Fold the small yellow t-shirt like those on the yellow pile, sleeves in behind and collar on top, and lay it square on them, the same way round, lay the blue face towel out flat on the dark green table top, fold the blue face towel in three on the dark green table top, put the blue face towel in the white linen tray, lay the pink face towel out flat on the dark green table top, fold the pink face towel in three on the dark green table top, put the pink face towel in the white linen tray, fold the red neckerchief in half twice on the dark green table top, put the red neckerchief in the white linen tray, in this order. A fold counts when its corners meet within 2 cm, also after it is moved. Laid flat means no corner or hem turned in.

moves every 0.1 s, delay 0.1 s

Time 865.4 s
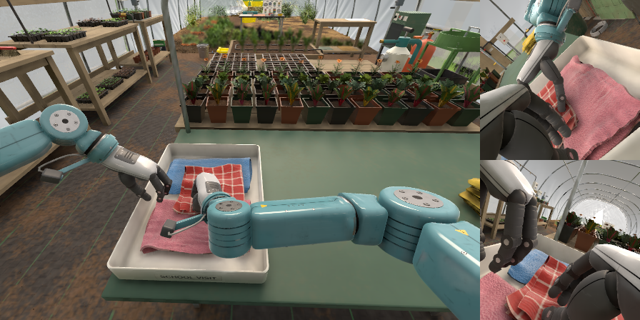C540 R475603330458586530500467595013t515533624i521561626m504561625e569571293 L451597328509600500400509500016t515469624i521438626m504438625e386553272 E500540

hold
R499500500
R498500500
R496500499
R495500499
R496500499
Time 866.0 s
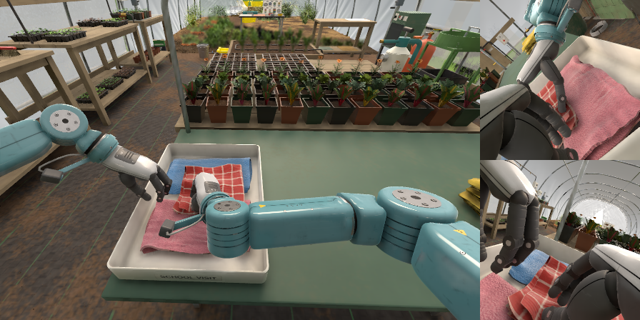C540 R475603330458586530500467595013t515533624i521561626m504561625e568571293 L451597328509600500400509500016t515469624i521438626m504438625e386553272 E500540

R496500499
R497500499
R498500500
R499500500
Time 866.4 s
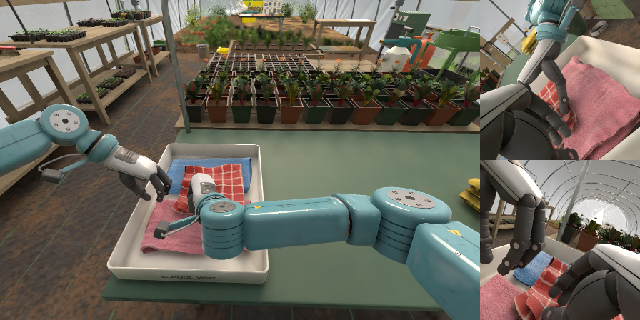C540 R473603330458586530500467595013t515533624i521561626m504561625e567571293 L451597328509600500400509500016t515469624i521438626m504438625e386553272 E500540

hold
hold
R500499500
R500497500
R500495500
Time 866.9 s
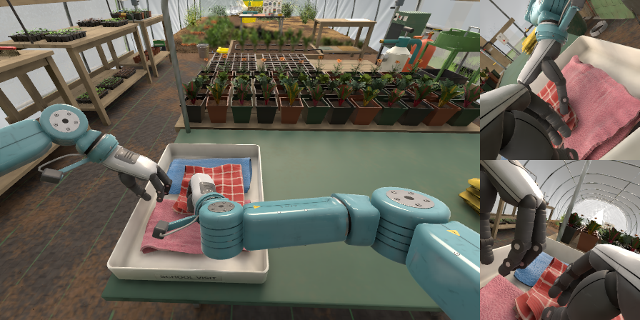C540 R473602330458586530500467595013t515533624i521561626m504561625e566571293 L451597328509600500400509500016t515469624i521438626m504438625e386553272 E500540

R500494500
R500493500e501493502
R501493500
R501493500
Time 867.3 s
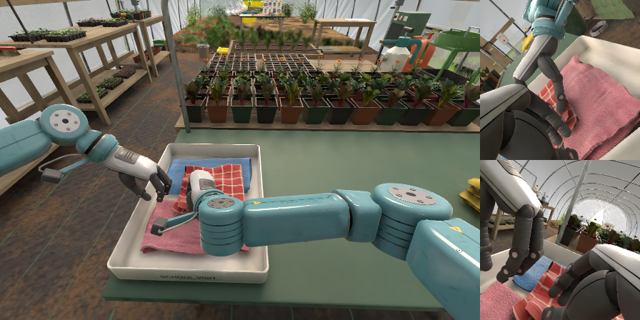C540 R473600330458586530500467594013t515533624i521561626m504561625e566570294 L451597328509600500400509500016t515469624i521438626m504438625e386553272 E500540

R502494500
R503494500
R503494500
R502494501
